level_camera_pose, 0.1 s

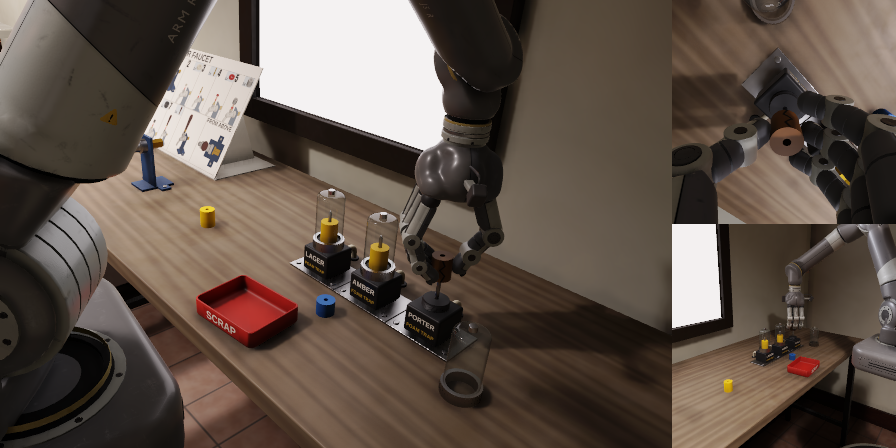R 176 356 647, 0 100 1, -100 0 4, 25, tips 0 -24 175, 30 20 177, 0 25 179, -30 17 177. Camera 485, 3 43 90, 100 -6 0
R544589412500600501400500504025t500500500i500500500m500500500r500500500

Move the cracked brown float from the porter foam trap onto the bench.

R541580410500600500400500504010t500507498m500492498r500499500
